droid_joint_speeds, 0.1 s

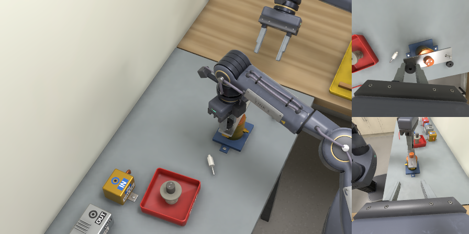R joints 65 29 38 67 13 97 71, 435 -420 173, 15 76 -63, 98 -18 1, 56. L joints -64 82 -86 39 64 102 172, 493 -183 127, 0 0 -100, -50 -86 0, 27. Torso joints 441. Camera 349 628 1291, 20 -55 -81, -95 -30 -3

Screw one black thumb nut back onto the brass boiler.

[0.00, 0.00, 0.00, 0.00, 0.00, 0.00, 0.00, 0.49, -0.02, 0.02, 0.01, 0.07, 0.00, -0.04, -0.03, 1.00, 0.000]
